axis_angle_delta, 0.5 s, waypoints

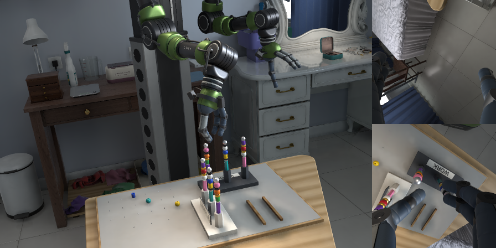R 592 -278 199, -10 11 -99, -25 96 13, 24, tips 0 -21 146, 12 20 146, -12 20 146. L 438 224 246, 66 0 -76, -75 6 -65, 126, tips 0 75 145, 12 -74 147, -12 -74 147. Base. Camera 1452 -957 670, -77 52 -37, 59 81 -9

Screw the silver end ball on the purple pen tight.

right position: -0.6 -2.2 0.3; rotation: 0.12 0.01 0.99 39.8; gripper: 2.4; thumb: 0.0 0.0 0.0; index: 0.0 0.0 0.0; middle: 0.0 0.0 0.0
left position: 0.0 0.0 0.0; rotation: -0.07 0.99 0.08 0.1
